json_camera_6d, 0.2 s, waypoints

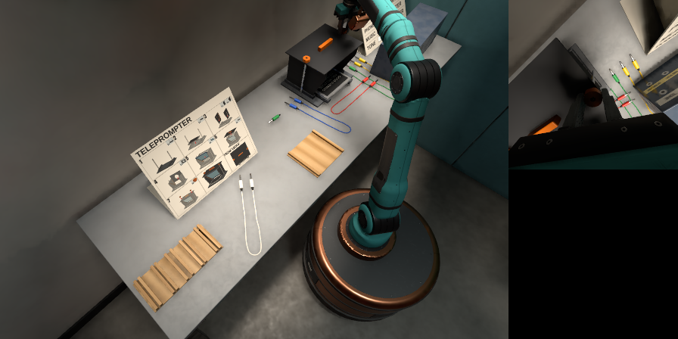R 401 -627 1409, 0 54 84, 92 -32 20, 31. Base. Camera 1058, 0 -54 -84
{"arm": {"position": [0.401, -0.627, 1.409], "rotation": [-0.381, -0.780, 0.496, 0.925, -0.322, 0.204], "gripper": 0.031}, "base": [0.000, 0.000, 0.000]}

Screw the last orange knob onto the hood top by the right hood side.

{"arm": {"position": [0.400, -0.627, 1.409], "rotation": [-0.471, -0.745, 0.472, 0.882, -0.396, 0.255], "gripper": 0.019}, "base": [0.000, 0.001, 0.000]}
